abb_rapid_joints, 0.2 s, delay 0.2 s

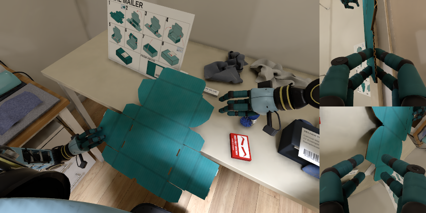R joints 72 55 -75 109 103 -53 -68, 486 -70 909, 15 70 -70, -44 68 58, 28, tips 19 -22 131, 19 22 131, -19 22 131, -19 -22 132. L joints 2 63 -70 61 37 94 -1, 333 358 722, 67 -69 27, 39 2 -92, 0, tips 18 7 130, 19 -5 129, -19 -6 130, -19 6 130. Torso joints 610. Base. Head 20 52. Camera 123 27 1303, 58 21 -79, 34 -94 0
T_ROB_R: MoveAbsJ [71.9,55.3,-74.6,109.0,103.2,-53.5,-68.0], vmax, fine, tool0;
T_ROB_R: g_MoveTo 28.2;
T_ROB_R: Set_thumb [18.7,-22.2,130.9];
T_ROB_R: Set_index [18.6,22.2,131.4];
T_ROB_R: Set_middle [-18.6,22.1,131.5];
T_ROB_R: Set_ring [-18.6,-22.4,131.7];
T_ROB_L: MoveAbsJ [2.5,62.6,-70.1,61.1,37.4,93.6,-1.1], vmax, fine, tool0;
T_ROB_L: g_MoveTo 0.0;
T_ROB_L: Set_thumb [18.5,6.7,129.5];
T_ROB_L: Set_index [18.6,-5.2,129.2];
T_ROB_L: Set_middle [-18.6,-5.6,129.8];
T_ROB_L: Set_ring [-18.6,6.4,130.0];
Set_torso [609.7];
Set_base [0.0,0.0,0.0];
Set_head [20.1,52.0];

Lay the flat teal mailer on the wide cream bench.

T_ROB_R: MoveAbsJ [65.6,58.6,-77.5,114.6,96.6,-45.6,-67.1], vmax, fine, tool0;
T_ROB_R: Set_thumb [18.7,-23.0,130.9];
T_ROB_R: Set_index [18.6,22.5,131.3];
T_ROB_R: Set_middle [-18.6,22.4,131.4];
T_ROB_R: Set_ring [-18.6,-21.7,131.8];
T_ROB_L: MoveAbsJ [2.5,62.7,-70.2,61.2,37.4,93.4,-1.1], vmax, fine, tool0;
T_ROB_L: Set_thumb [18.4,-21.6,109.2];
T_ROB_L: Set_index [18.6,32.6,92.6];
T_ROB_L: Set_middle [-18.6,28.9,103.8];
T_ROB_L: Set_ring [-18.6,-35.6,86.0];
Set_base [0.2,-0.1,0.0];
